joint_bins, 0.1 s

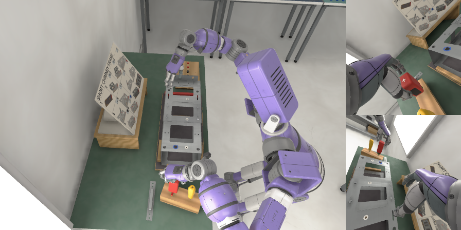R joints 143 72 -93 90 120 -79 -35, 494 -326 313, 1 1 -100, 56 83 1, 78, tips 15 2 125, 24 93 125, 7 97 125, -10 40 66. L joints 122 63 -84 129 68 -72 52, 478 164 212, 2 0 -100, -96 29 -2, 60, tips 15 -9 124, 24 -84 125, 6 -84 125, -10 -40 66. Torso joints 404. Base. Camera 495 610 1211, 0 -62 -78, -100 -4 3

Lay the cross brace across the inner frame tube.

120 124 129 133 132 133 119 156 128 132 128 128 124 128 128 125 128 128 128 128 133 126 133 125 136 122 125 160 128 128 128 128 128 128 128 128 128 128 128 128 128 128 128 128
